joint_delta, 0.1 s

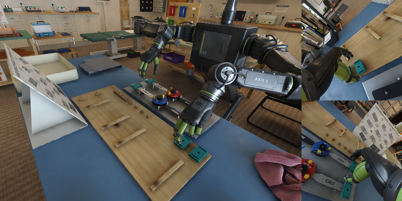R joints 95 46 -88 126 -122 87 -100, 451 -133 121, 2 -1 -100, 100 1 1, 63, tips 15 8 124, 24 86 126, 6 86 126, -10 40 66, -21 39 59. L joints 77 47 -75 94 55 -72 49, 589 230 69, -1 0 -100, -100 -1 1, 71, tips 15 -4 125, 24 -89 125, 6 -90 126, -10 -40 66, -21 -39 60. Torso joints 324. Base. Camera 940 423 440, -56 -62 -55, -76 65 4

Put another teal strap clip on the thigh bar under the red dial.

R503490503516506516520501t500500500i500500500m500500500r500500499l500500500 L480487494487477518511500t500500500i500500500m500501500r500501500l501500500 B500500500
